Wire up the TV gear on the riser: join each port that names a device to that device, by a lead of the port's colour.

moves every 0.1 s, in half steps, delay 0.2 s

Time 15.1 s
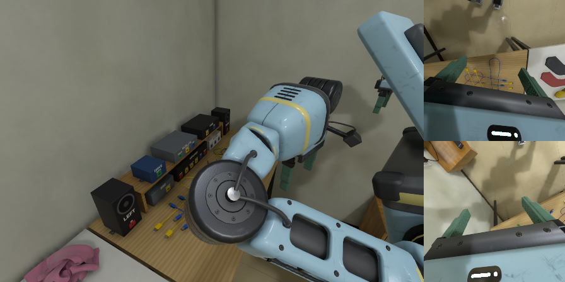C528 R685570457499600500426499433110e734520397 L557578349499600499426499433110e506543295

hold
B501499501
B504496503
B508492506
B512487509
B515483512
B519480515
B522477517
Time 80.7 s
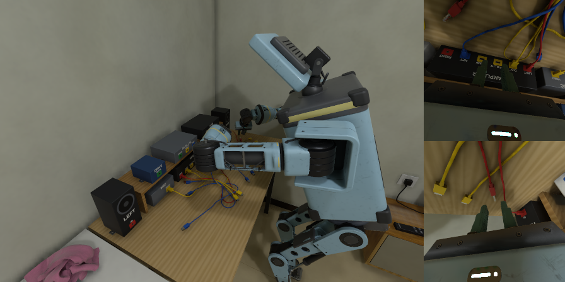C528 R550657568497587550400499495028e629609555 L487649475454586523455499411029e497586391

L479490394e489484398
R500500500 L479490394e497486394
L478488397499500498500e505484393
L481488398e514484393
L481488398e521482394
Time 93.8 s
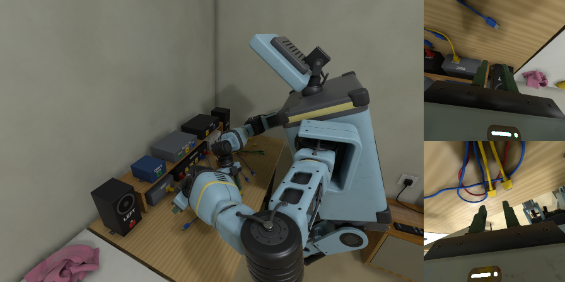C528 R529658420532586460578500562035e561610502 L468638377455587521456498410029e528574299

R500500500
hold
R502500499500504500465
R503500496497516499500
R504500496497522499500
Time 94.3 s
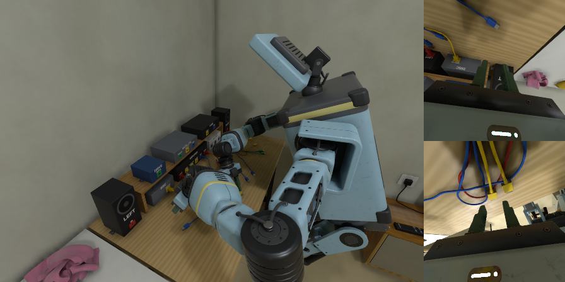C528 R529659420531586460578500562034e561610502 L468638377455587521456498410029e528574299

R504500498500514500500
R500504500
R498520501
R500530500
R502524499
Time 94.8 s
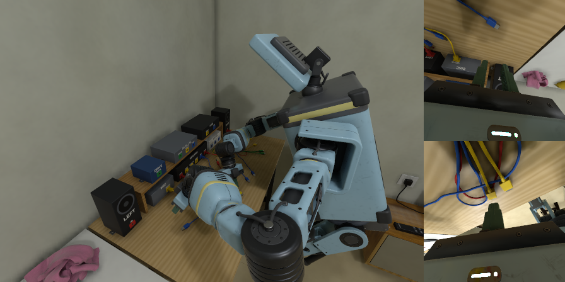C528 R530660420527586457585501553000e563612505 L468638377455587521456498410029e528574299

R500514500498500501535
R500506500
hold
hold
hold
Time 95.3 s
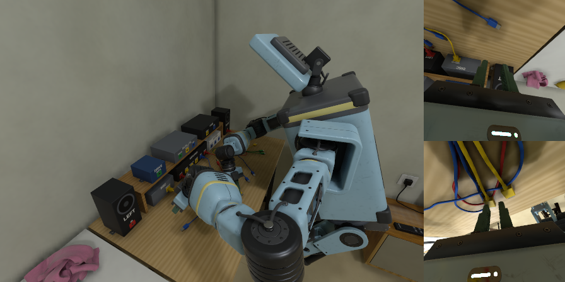C528 R530664420526586456585501553026e564614504 L468638377455587521456498410029e528574299

R500502500
hold
hold
R500502500
R500508500
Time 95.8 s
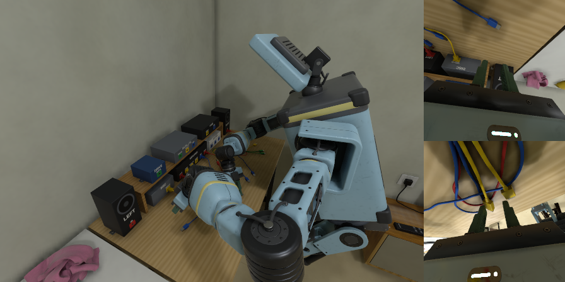C528 R530665420526586456585501553035e564614504 L468638377455587521456498410029e528574299

R500512500
R502512499
R502512499502500499465
hold
hold
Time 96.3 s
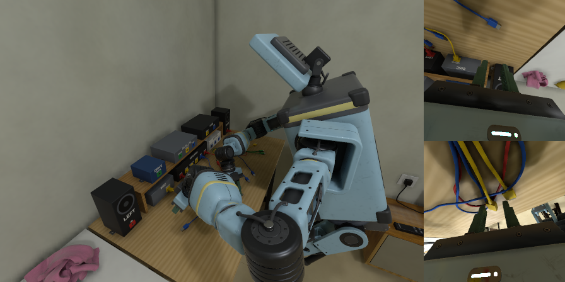C528 R529665420527586456585501553035e564615504 L468638377455587521456498410029e528574299

hold
hold
hold
R498490501
R495474507500504500500
R479460526500524500500e503480537
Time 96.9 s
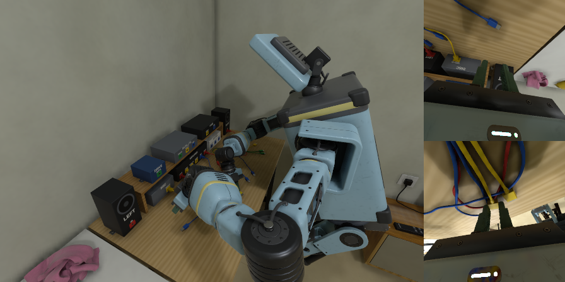C528 R530667420527586456585501553019e564615503 L468638377455587521456498410029e528574299

R462456546498546501500
R454468556498562501500
R454486556500572500500
R457496553500576500500
R460500549498578501500
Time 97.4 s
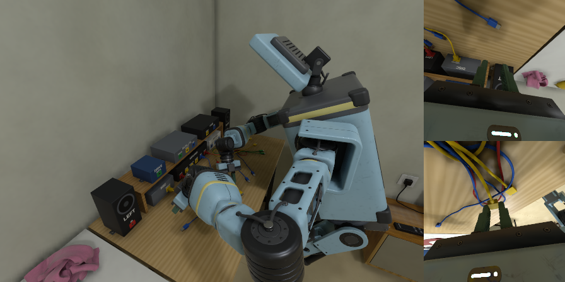C528 R523658428512586450597501525019e567612514 L468638377455587521456498410029e528574299

R461500546498578501500
R461500548500578500500
R462500546500578500500
R464500545498578501500
R466502544498578501500
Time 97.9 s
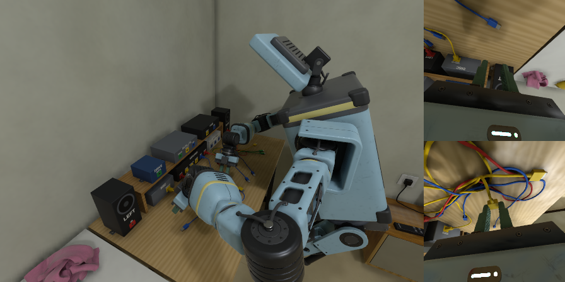C528 R512657442476585454589500455019e576615525 L468638377455587521456498410029e528574299

R464500545500578500500
R462500546500578500500e496516478
R461500548500578500500
R461500551501576502500
R458502550501576502500
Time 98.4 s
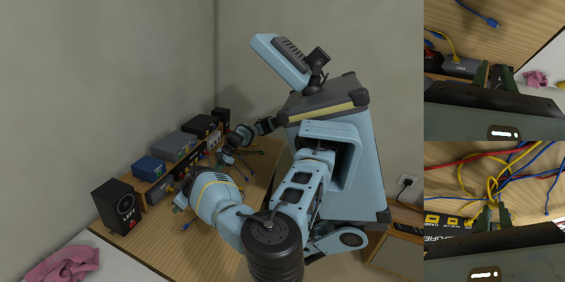C528 R502657454451585480536499407019e579621522 L468638377455587521456498410029e528574299

R452506553500576500500
R446510554500570500500e470494453
R447514546500548500500
R452516537501526502500
R465516524501510502500
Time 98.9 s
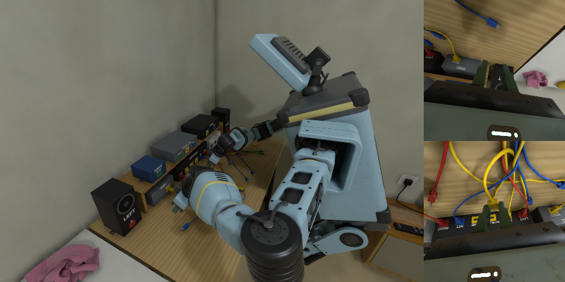C528 R489659469451586516467499406019e573623510 L468638377455587521456498410029e528574299

R478510513
hold
hold
R500500500
hold
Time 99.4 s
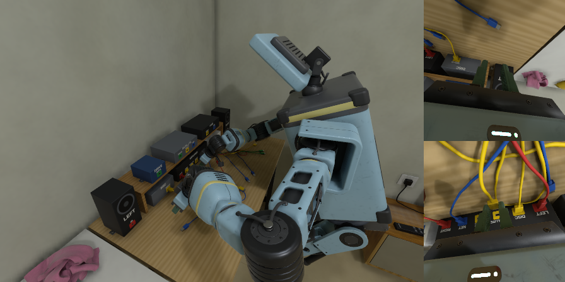C528 R481662475453585522456499410019e570621506 L468638377455587521456498410029e528573299

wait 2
R492500502
R483500506501500502500
R481498507
R482500509499500503500
R484500508500500504500
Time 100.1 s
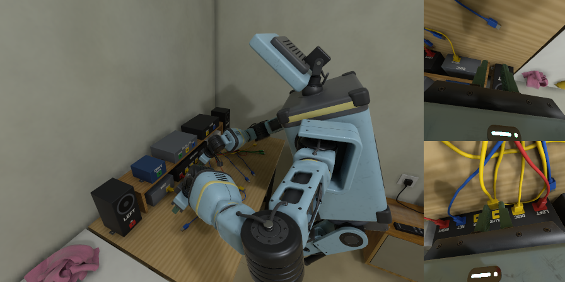C528 R479662475452585522456499410019e569621506 L468638377455587521456498410029e528573299

R486500507
R487500506
R489500505
R491500504501500502500
R491500504
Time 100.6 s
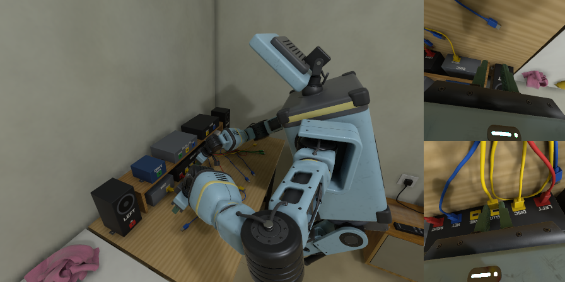C528 R475662477450584522456498410019e568619505 L468638377455587521456498410029e528573299

R489500505
R489498505
R489500505
R491500504
R489498505
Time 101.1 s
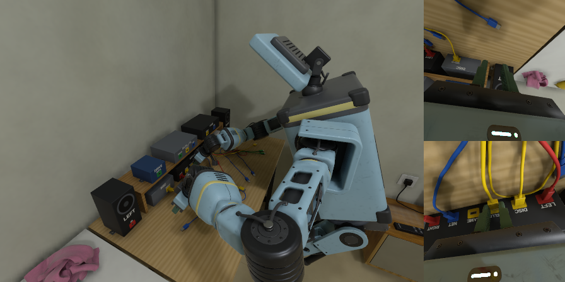C528 R472662479450583523456498410019e567618504 L468638377455587521456498410029e528573299

R487498506
R484498508
R480498510
hold
hold
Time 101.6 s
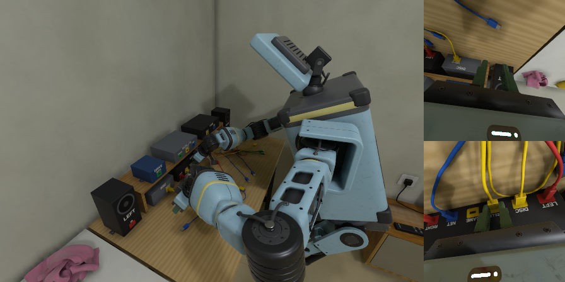C528 R471662479451585522456498410019e566617503 L469638377455587521456498410029e528573299

R475498512
R471498514
hold
hold
hold
